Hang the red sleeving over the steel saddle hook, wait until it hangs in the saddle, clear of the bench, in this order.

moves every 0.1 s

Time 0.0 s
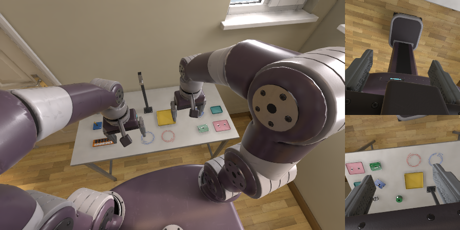C556 R515628328501600500403501476094e536535273 L459627305500600501597500525094e446535247

R500500499500500500495
R499503501500502500500
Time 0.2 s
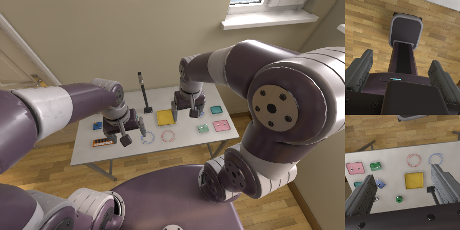C556 R515628328501600500403501476089e536535273 L459627305500600501597500525094e446535247

R499507503499504501496 L500499499
R498515507498507502500
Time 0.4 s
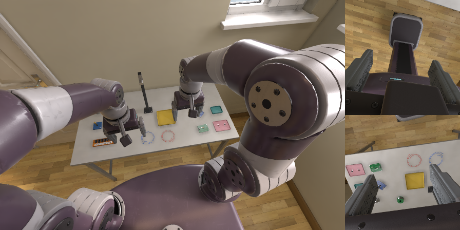C556 R514630329500600499402499480085e535535275 L459627305500600501597500525094e446535247

R496523509496511503495
R495530512496514504500
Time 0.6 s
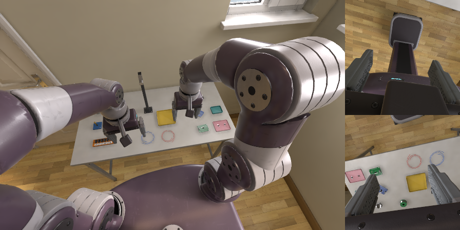C556 R513635331497600496401497488080e533536280 L459627305500600501597500525094e446535247

R495534514495516505496
R494535515495518505500
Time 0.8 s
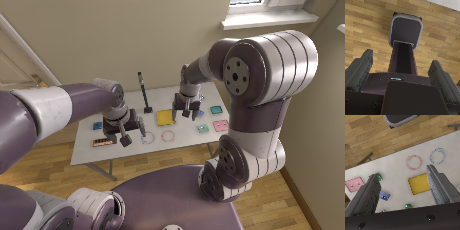C556 R512643334493599492400493501076e531538288 L459627305500600501597500525094e446535247

R494536515495518504495
R494536515496518504500
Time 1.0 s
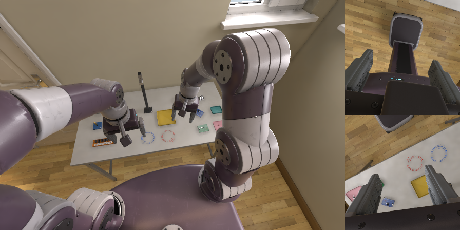C556 R511650337489599490401491514071e529541297 L459627305500600501597500525094e446534247

R494536515496518505495
R495536514496518505500
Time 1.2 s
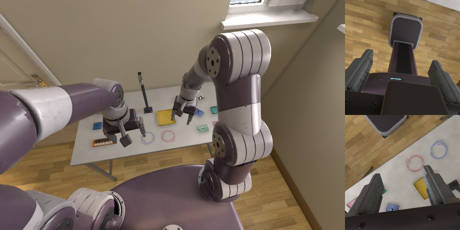C556 R510658340484598488404488527066e528545305 L459627305500600501597500525094e446534247

R495536515496518505496
R494536515495517505500
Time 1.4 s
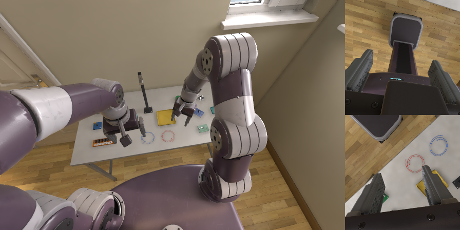C556 R509666343480597486409487540062e528551313 L459627305500600501597500525094e446535247

R494535515495517505495
R494535515496518505500
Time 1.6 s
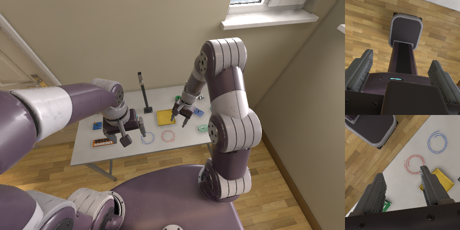C556 R507673347475596485415486551057e528557320 L459627305500600501597500525094e446534247

R494535515496518505496
R494535515496518505500
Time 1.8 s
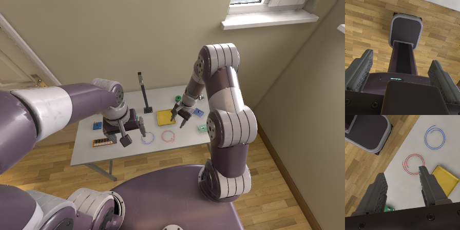C556 R506679349471595485421485559053e528563326 L459627305500600501597500525094e446534247

R494535516496518506495
R493535516496518506500
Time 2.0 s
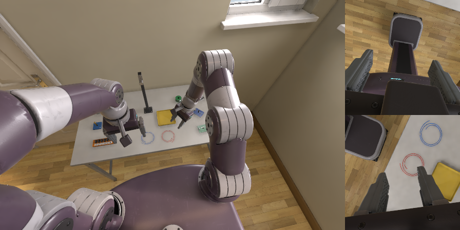C556 R505688353464592486432485572048e529571331 L459627305500600501597500525094e446534247

R494535516496518505495
R494535516495518505500
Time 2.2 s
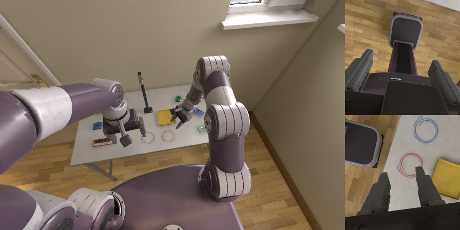C556 R503696357460591487442486581043e529579336 L459627305500600501597500525094e446534247

R494535516495518505496
R494535516496518505500
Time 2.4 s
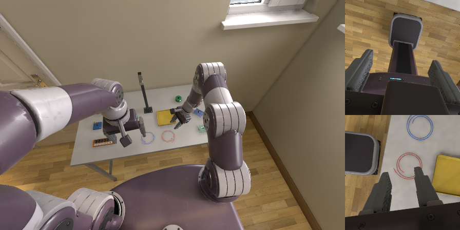C556 R502703360455589489454488588039e530587339 L459627305500600501597500525094e446534246

R494534516496518505495
R494534517496518505500
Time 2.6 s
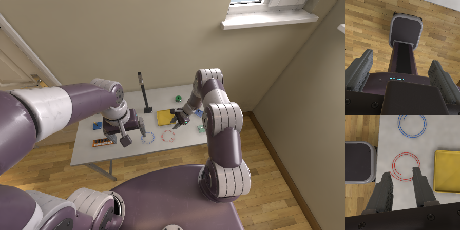C556 R501711364451587491466490593034e531595342 L459627305500600501597500525094e446534246

R494535517496518505496
R494535517496518505500
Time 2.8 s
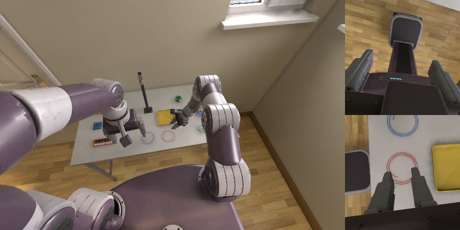C556 R500717366448585494475492596030e532604344 L459627305500600501597500525094e446534246

R495534517496518505495
R495532516496518504500
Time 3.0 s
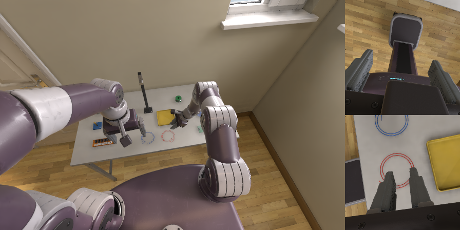C556 R499726371444583498490496599025e532613345 L459627305500600501597500525094e446534246

R496530515496516504500
R496523512497513504500
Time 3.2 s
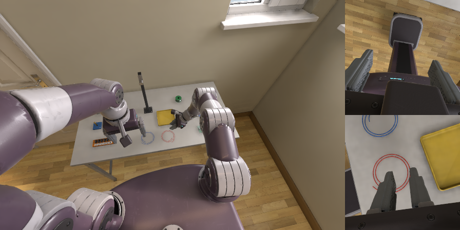C556 R498731373443582501499498600025e533620345 L459627305500600501597500525094e446534246

R497516508498510503500
R498509505500506501500
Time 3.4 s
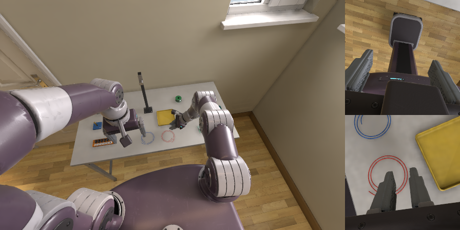C556 R497735375441580504507501600025e533625345 L459627305500600501597500525094e446534246

hold
hold
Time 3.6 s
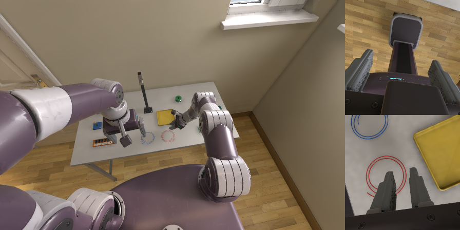C556 R497736376441580505508500600025e533627345 L459627305500600501597500525094e446534246

hold
hold
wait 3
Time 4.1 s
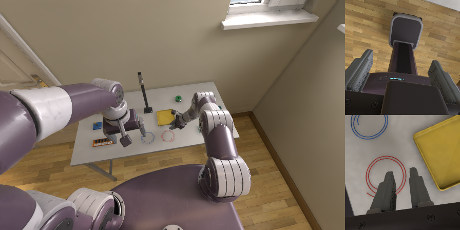C556 R497736376441581505508500600025e533626345 L459627305500600500597500525094e446534246

hold
R499500499500500498500
R497503499500500495500
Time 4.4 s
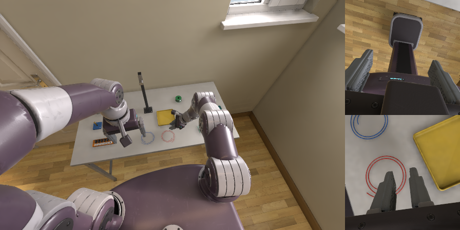C556 R497736376442581505508500600025e532626345 L459627305500600500597500525094e446534246

R495506499499500491500
R494509498498500488500
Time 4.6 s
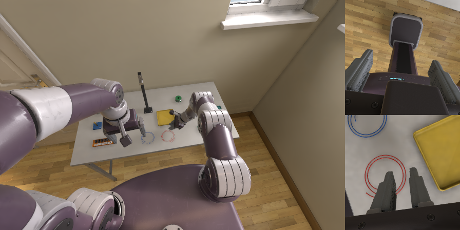C556 R496737376446584504508500600025e530626345 L459627305499600500597500525094e446534246

R493512498498500485500
R492514498498500482500
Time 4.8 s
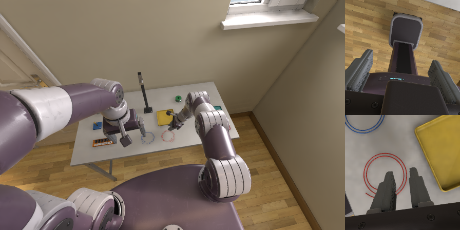C556 R495740376455589503508501600025e525626345 L459627305499600501597500525094e446534246

R492513499499500481500
R493512499499500482500
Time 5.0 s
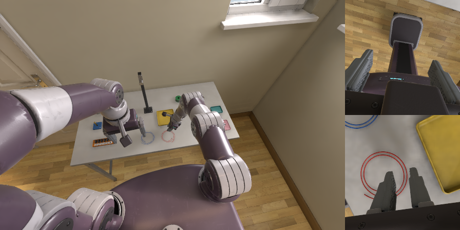C556 R493743376468595502508501600025e519627344 L459627305499600501597500525094e446534246

R496509500499500484500
R498507500500500487500
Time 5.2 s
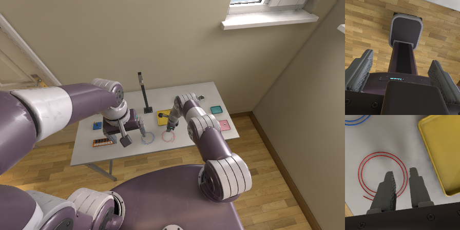C556 R492745376479598501508501600025e514629343 L459627305500600501597500525094e447534246

R498508499500501492500
R497511499
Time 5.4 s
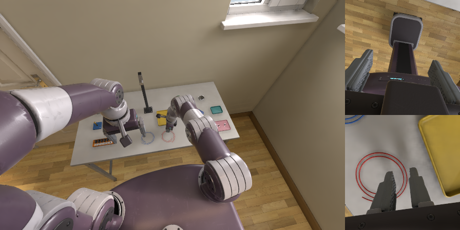C556 R492747376485599501509501600025e512631342 L459627305500600501597500525094e447534246

R497513499500500499500
R497511499
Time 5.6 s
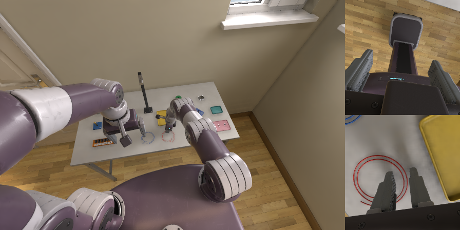C556 R491750376486599500509501600025e511634341 L459627305500600501597500525094e447534246

R499507499
R500502499501500500500
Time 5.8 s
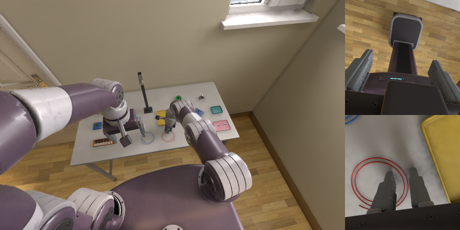C556 R490751376486599500508501600025e511636340 L459627305500600501597500525094e446534246

hold
hold
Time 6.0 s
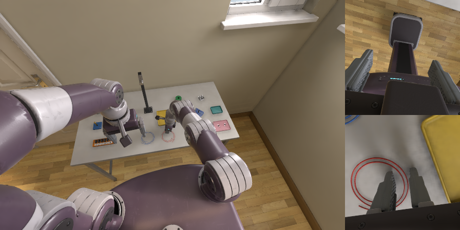C556 R490752377486599501509500600025e511636341 L459627305500600501597500525094e447535247

R500500499500500500475
hold
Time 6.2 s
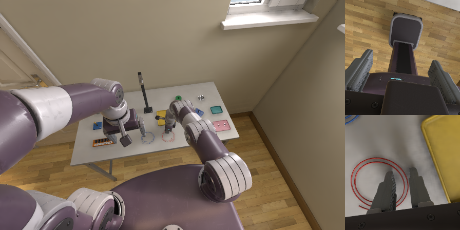C556 R490751377486599501509500600019e511636341 L459627305500600501597500525094e447534247

hold
hold
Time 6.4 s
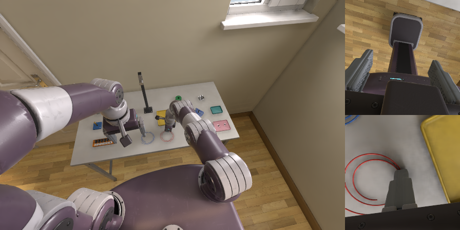C556 R490751377486599501509500600000e511636340 L459627305500600500597500525094e446534247

hold
R501498499
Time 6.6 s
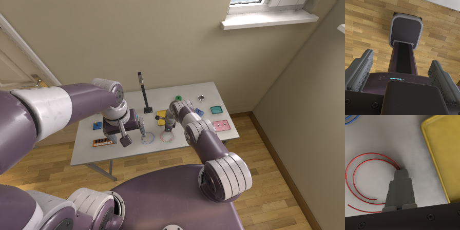C556 R490751377486599501509500600000e511636341 L459627305500600501597500525094e447535247

R501495499
R500490499500500501500
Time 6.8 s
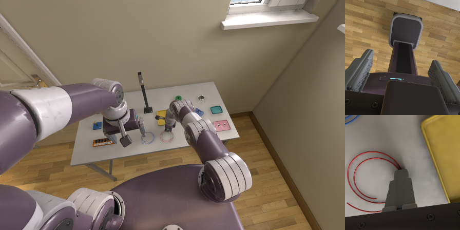C556 R490751376486599501509500600000e511635341 L459627305500600501597500525094e447534247

R499485498501500502500
R499478497501500503500
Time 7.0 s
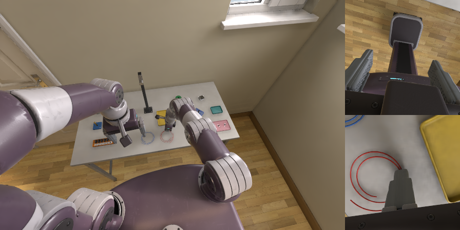C556 R490749376485599501509500600000e511632341 L459627305500600500597500525094e447534246

R499470495501500503500
R498460495502500504500
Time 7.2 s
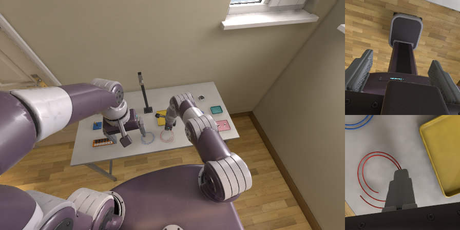C556 R490742375483598503509499600000e511625343 L459627305500600500597500525094e446534246

R497453494502500505500
R496449494502500506500
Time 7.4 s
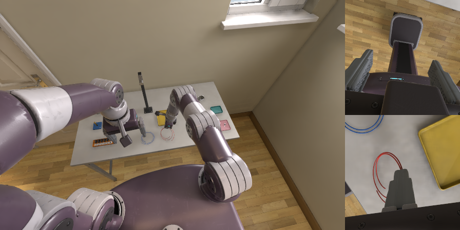C556 R489733374479598505509497600000e511614343 L459627305500600500597500525094e447534246

R494447495502500506500
R493447498502500506500
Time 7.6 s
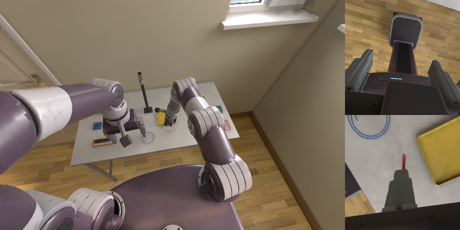C556 R488722374475597507509495599000e512604342 L459627305500600500597500525094e446534246

R490447501502500507500
R487447505503500508500
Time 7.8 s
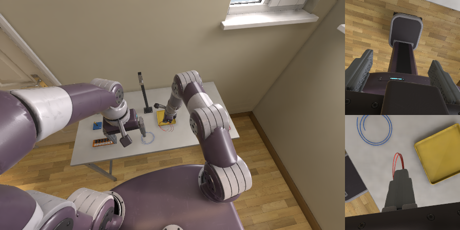C556 R487711374471595509510494599000e513594340 L459627305500600500597500525094e446534247

R484447509504500509500
R480448513504500511500
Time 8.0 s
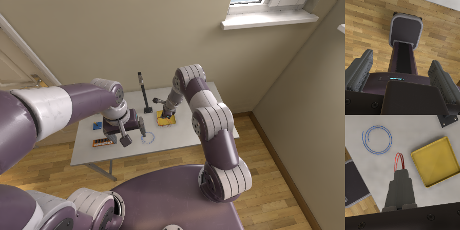C556 R483700376465593512510491599000e514586337 L459627305500600500597500525094e446534247

R477449517505500512500
R476450521505500511500
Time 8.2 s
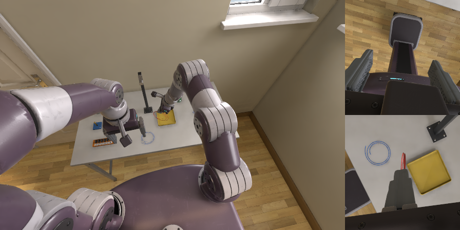C556 R479690379458589515511488599000e515581335 L459627305500600500597500525094e446534247

R475451523505501511500
R474452524504501511500
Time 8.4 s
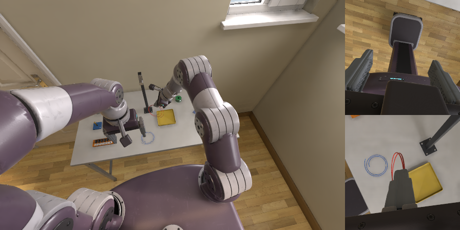C556 R474680384452585519513486598000e515577333 L459627305500600500597500525094e446534247

R474452523504500511500
R475453522505500511500
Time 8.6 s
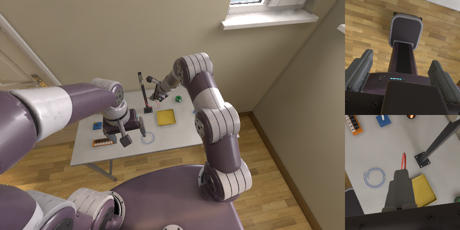C556 R468670390445581521515484598000e515574332 L459627305500600500597500525094e447534247

R477456521505500510500
R480462517504500509500
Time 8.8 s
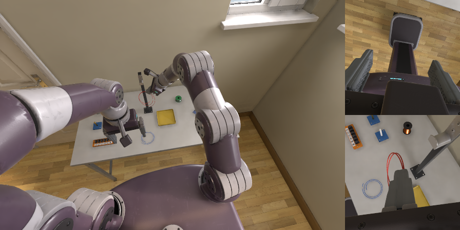C556 R463661394440576524516482597000e515572331 L459627305500600501597500525094e447534246

R484469514503500507500
R489478510503500505500
